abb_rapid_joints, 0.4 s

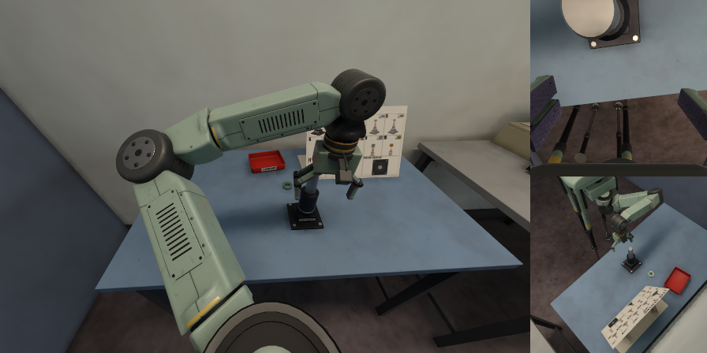R joints -46 107 62 120 60 104 98, 562 -113 990, 0 0 -100, 0 -100 0, 120. Torso joints 591. Base. Camera 240 8 1328, 75 6 -66, 9 -100 0
MoveAbsJ [-46.4,107.4,62.0,120.1,60.1,103.8,98.2], vmax, fine, tool0;
g_MoveTo 119.9;
Set_torso [591.2];
Set_base [0.0,0.0,0.0];

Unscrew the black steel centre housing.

MoveAbsJ [-46.2,107.5,62.0,120.1,60.1,103.8,98.1], vmax, fine, tool0;
Set_base [9.0,26.2,0.0];
